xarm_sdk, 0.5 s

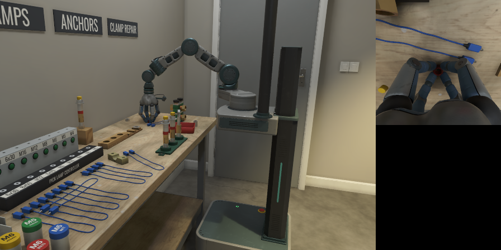R 608 2 19, 0 0 -100, 70 72 0, 20, tips 0 -20 157, 20 0 158, 0 19 158, -19 0 158. Base. Camera -161 1585 452, 30 -92 -26, -95 -32 1
arm.set_servo_cartesian([607.6, 1.7, 18.9, -180.0, 0.1, 135.7])
arm.set_gripper_position(104)
arm.move_thumb(0.0, -20.0, 157.4)
arm.move_index(19.7, 0.0, 157.6)
arm.move_middle(0.0, 18.6, 158.0)
arm.move_ring(-19.0, 0.0, 157.9)
base.move(0.0, 0.0, 0.0)

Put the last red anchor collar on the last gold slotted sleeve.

arm.set_servo_cartesian([601.9, 7.0, 27.6, -179.9, 0.0, 135.6])
arm.set_gripper_position(21)
arm.move_thumb(0.0, -12.7, 154.1)
arm.move_index(7.0, 0.0, 152.0)
arm.move_middle(0.0, 6.6, 152.1)
arm.move_ring(-6.9, 0.0, 152.1)
base.move(0.2, 0.0, 0.0)
